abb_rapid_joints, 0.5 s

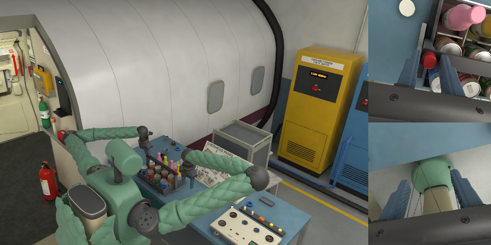R joints 126 38 -111 135 112 -73 88, 500 -64 240, 0 0 -100, 0 -100 0, 60. L joints 87 84 -82 126 84 -85 43, 610 468 162, 21 0 -98, 1 -100 0, 29. Torso joints 660. Base. Camera -604 -1103 1447, 63 62 -46, 71 -70 3
T_ROB_R: MoveAbsJ [126.3,37.9,-111.0,134.6,112.2,-73.0,87.9], vmax, fine, tool0;
T_ROB_R: g_MoveTo 60.0;
T_ROB_L: MoveAbsJ [86.8,83.6,-81.5,126.4,84.1,-85.3,43.2], vmax, fine, tool0;
T_ROB_L: g_MoveTo 28.7;
Set_torso [659.6];
Set_base [0.0,0.0,0.0];

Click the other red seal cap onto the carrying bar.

T_ROB_R: MoveAbsJ [126.3,37.8,-110.9,134.6,112.2,-73.0,88.0], vmax, fine, tool0;
T_ROB_L: MoveAbsJ [90.2,84.6,-76.8,122.5,92.8,-95.8,38.3], vmax, fine, tool0;
